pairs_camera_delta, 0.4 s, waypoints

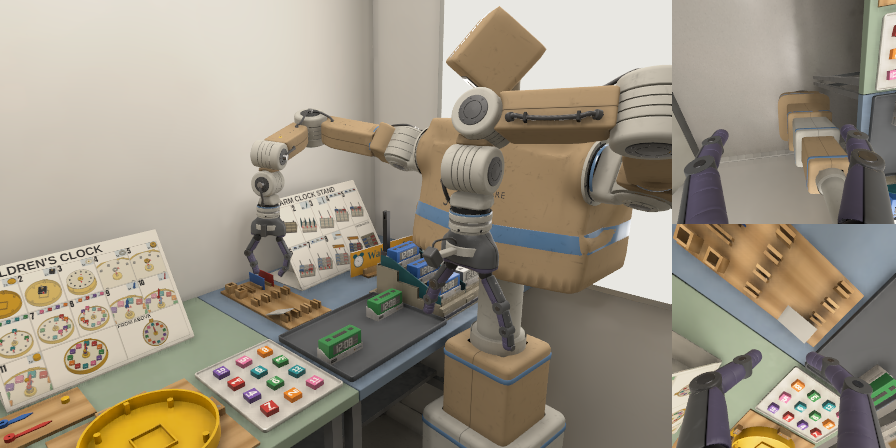R -179 122 1311, -3 97 25, 98 8 -18, 51, tips 0 -34 146, 0 34 147. L 197 149 748, 4 96 29, -61 -20 76, 126, tips 0 75 146, 0 -74 147. Base. Camera 636, -3 -96 -29

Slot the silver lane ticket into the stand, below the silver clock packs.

R: position x=+6 y=+38 z=+22 rotation rx=+0.9 ry=-28.8 rz=-9.7 grip=-1 thumb thumb_x=+0 thumb_y=+0 thumb_z=+0 index index_x=+0 index_y=+0 index_z=+0 | L: position x=+0 y=+0 z=+0 | base forward=+0 left=+0 turn_left=+0.0
